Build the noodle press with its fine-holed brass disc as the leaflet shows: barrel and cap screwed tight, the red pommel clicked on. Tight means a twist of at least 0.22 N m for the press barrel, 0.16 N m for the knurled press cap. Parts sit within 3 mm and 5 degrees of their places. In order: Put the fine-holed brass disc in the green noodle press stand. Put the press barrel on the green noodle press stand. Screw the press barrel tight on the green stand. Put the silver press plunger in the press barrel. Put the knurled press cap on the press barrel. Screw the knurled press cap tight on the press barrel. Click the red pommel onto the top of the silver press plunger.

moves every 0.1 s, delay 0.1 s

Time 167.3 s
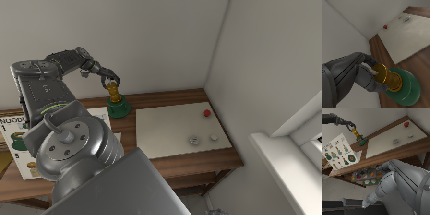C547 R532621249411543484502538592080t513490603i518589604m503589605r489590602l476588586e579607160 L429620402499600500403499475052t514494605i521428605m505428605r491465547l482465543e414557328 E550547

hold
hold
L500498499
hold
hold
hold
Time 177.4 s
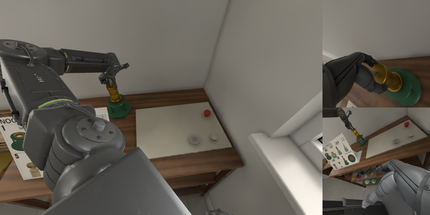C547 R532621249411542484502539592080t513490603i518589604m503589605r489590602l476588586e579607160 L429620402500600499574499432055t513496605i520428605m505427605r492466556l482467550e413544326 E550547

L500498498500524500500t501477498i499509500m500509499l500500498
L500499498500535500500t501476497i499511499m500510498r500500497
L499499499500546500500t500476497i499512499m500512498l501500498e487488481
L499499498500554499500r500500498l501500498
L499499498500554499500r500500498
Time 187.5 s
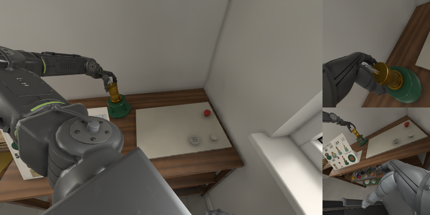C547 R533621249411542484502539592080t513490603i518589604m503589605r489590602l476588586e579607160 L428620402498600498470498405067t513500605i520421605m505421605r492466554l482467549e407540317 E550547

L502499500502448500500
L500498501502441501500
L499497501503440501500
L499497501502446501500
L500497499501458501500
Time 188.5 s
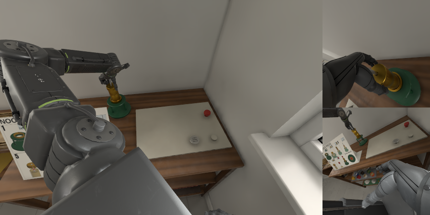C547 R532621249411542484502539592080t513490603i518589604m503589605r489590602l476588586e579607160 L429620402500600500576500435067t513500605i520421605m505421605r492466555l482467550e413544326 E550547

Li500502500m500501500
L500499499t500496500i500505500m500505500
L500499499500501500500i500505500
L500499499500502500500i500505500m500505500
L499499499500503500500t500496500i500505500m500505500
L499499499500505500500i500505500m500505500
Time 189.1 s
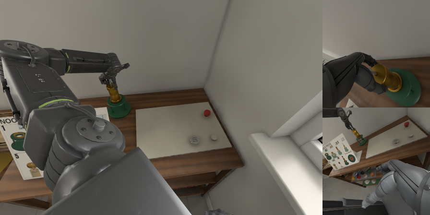C547 R532621249411542484502539592080t513490603i518589604m503589605r489590602l476588586e579607160 L429620402500600499576500435058t513497605i520426605m505426605r492466555l482467550e413544326 E550547

L500499498500509500500t500501500i500501500m500501500
L500499498500515500500t499492500i500503500m500503499r500500499l501500499
L500499498500524500500t500482499i500508500m500507499r500500497l501500498
L500499498500535499500t500476497i499511499m500511498
L500499498500546499500l500500498
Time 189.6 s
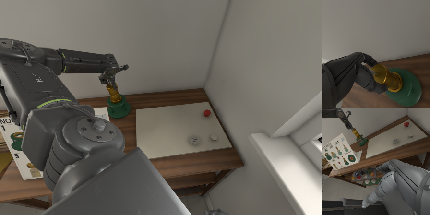C547 R532621249411542484502539592080t513490603i518589604m503589605r489590602l476588586e579607160 L429620402499600499567500426054t513496605i520428605m505428605r492466555l482467550e412542324 E550547

L499499498500554499500t501476497i499513499m500513498r500500498l500500498
L499499498500554499500t501477497r500500498e493488487
L499499498501549500500r500500498l501500498
L498498499502545500500r500500498
L498498499502543500500
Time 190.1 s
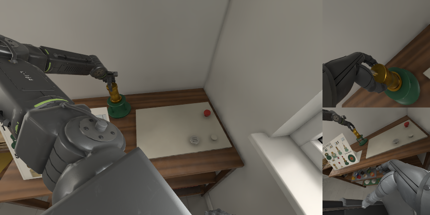C547 R532621249411542484502539592080t513490603i518589604m503589605r489590602l476588586e579607160 L429620402500600498501498400052t513494605i520429605m505428605r492466551l482467546e409537319 E550547

L498498500501544500500r500500498l500500498
L499499499501546499500
L500499499500553498500t497477497r500499498l500499499
L500500499500559498500
L500500499500562498500
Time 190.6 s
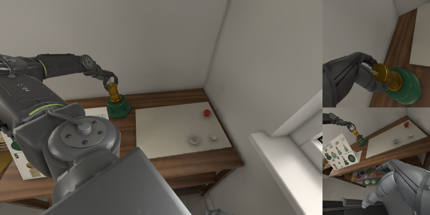C547 R532621249411542484502539592080t513490603i518589604m503589605r489590602l476588586e579607160 L428620402498600499449498414052t516494605i520429605m505429605r492466548l482467544e405548317 E550547

L500499499500560498500
L500499500501551499500t497478497r499499499l500499499
L500498500501540499500
L500498500501525500500
hold
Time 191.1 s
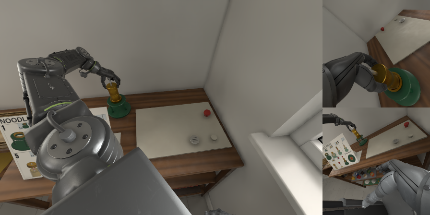C547 R532621249411542484502538592080t513490603i518589604m503589605r489590602l476588586e579607160 L429620402500600500403500476052t514493605i520429605m505428605r492465547l482465543e417556331 E550547

hold
hold
hold
L500499499
hold
hold
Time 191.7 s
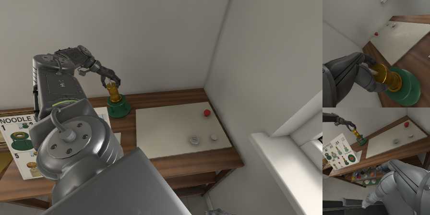C547 R532621249411542484502539592080t513490603i518589604m503589605r489590602l476588586e579607160 L429620402500600500400500492052t514494605i520429605m505428605r491464547l482465543e421556334 E550547

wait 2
L500499500t498487499i499507500m500507499
L500498500500498500500t500499500i500501500m500501500
L500498500500496500500t500501500i500499500m500499500
L500499500500492500500t500501500i500498500m500499500
L500499499500484500500t500501500i500498500m500498500
L500499499500474500500t499502500i500498500m500497500
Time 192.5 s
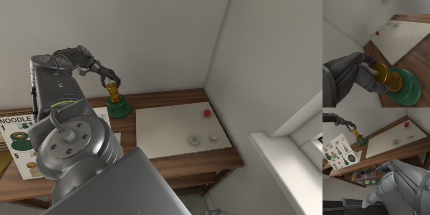C547 R532621249411542484502539592080t513490603i518589604m503589605r489590602l476588586e579607160 L429620402499600500401499488056t514496605i521427605m506427605r491464547l482465543e420556333 E550547

L500499498500460500500t499505500i500495500m500494500r500501502l500501502
L499498498501447500500i499495500r500501505l500502505
L499497498501438500500r500500504l500501503
L500495498502436500500t499500500r500500502
L501495499503441499500r500500502l500500501
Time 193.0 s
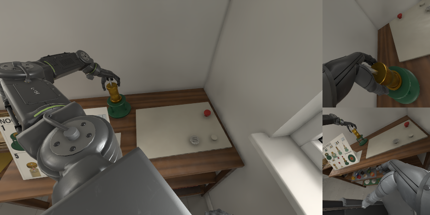C547 R533621249411542484502539592080t513490603i518589604m503589605r489590602l476588586e579607160 L429621402498600498423497436067t513501605i520421605m506421605r491465551l482467547e408553320 E550547

L503495499503449498500
L505497499503455498500
L505499498501456498500r500500502l501500501e513473510
L505500498501455498500l501500501
L503499500502451499500l500500501
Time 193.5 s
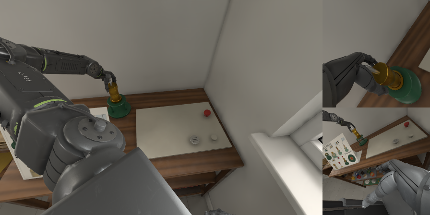C547 R532621249411542484502539592080t513490603i518589604m503589605r489590602l476588586e579607160 L428620402498600499481498402067t513500605i520421605m506420605r491465553l481467548e409536319 E550547

L500498501502444501500r500500501l500500501
L499497501502440501500l500500501
L499497501502444501500
L500497500502455501500r500501501
L500498499501471501500l501500501
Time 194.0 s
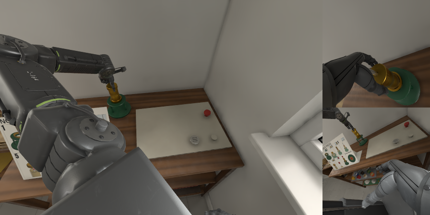C547 R532621249411543484502539592080t513490603i518589604m503589605r489590602l476588586e579607160 L429620402501600499551498414067t513500605i520421605m506420605r491466555l482467549e412540324 E550547

L499499498500485501500
hold
hold
L500499498
hold
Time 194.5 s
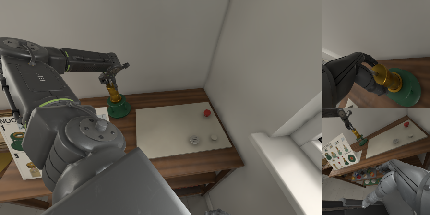C547 R532621249411542484502539592080t513490603i518589604m503589605r489590602l476588586e579607160 L429620403500600500576500435067t513500605i520421605m506420605r491466556l482467550e414543327 E550547

Lt500495500i500505500m500505500
L501499498
L501499498500501500500i500505500m500505500
L500499498500502500500t500496500i500505500m500505500
L500499498500503500500t500496500i500505500m500505500
L500499498500504500500t499500500i500499500m500500499
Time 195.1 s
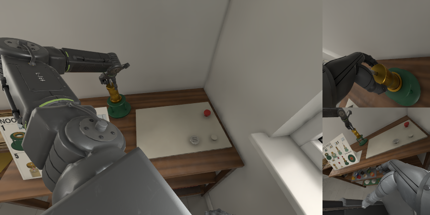C547 R532621249411542484502539592080t513490603i518589604m503589605r489590602l476588586e579607160 L429620402500600500576500435056t513496605i520427605m506426605r491466556l482467550e414543327 E550547

L500499498500507500500t500485499i499506500m500507499r500500498l500500499
L500499498500511500500t501471496i499514499m499514498l500500498
L500499499500520500500t503462491i499520498m499519496r500500497
L500499499500530500500l501500498
L500499499500542500500t503462490i499521497m500520495r500500498l501500498
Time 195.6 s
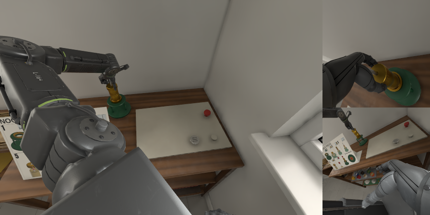C547 R532621249411542484502539592080t513490603i518589604m503589605r489590602l476588586e579607160 L429620402500600499567500426052t513493605i520428605m505428605r492467554l482467548e413541325 E550547

L499499498500552499500r500500498
L500499498500554499500r500500498l500500498
L500499498501550499500
L500499499501543500500t502462490r500500498l500500498
L499499499501540500500
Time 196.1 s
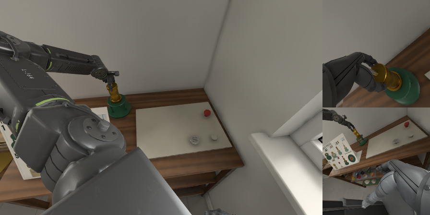C547 R533621249411543484502539592080t513490603i518589604m503589605r489590602l476588586e579607160 L430620402500600498507498400051t513492605i520428605m504428605r492467551l482467546e410535320 E550547

L499499500501540500500
L499499500501543499500r500499498l500499499
L500499499501548499500
L501499499500555498500
L501500499500560498500
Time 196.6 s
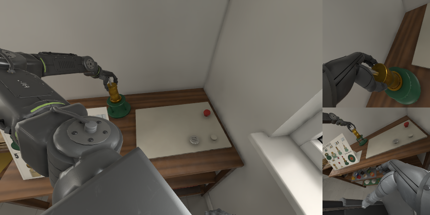C547 R532621249411542484502538592080t513490603i518589604m503589605r489590602l476588586e579607160 L428620402498600499451498413051t514492605i521428605m505428605r492466548l482466544e405545317 E550547

L502500499500563498500
L501499499500558498500
L501499499501548499500
L501498500501535499500
hold
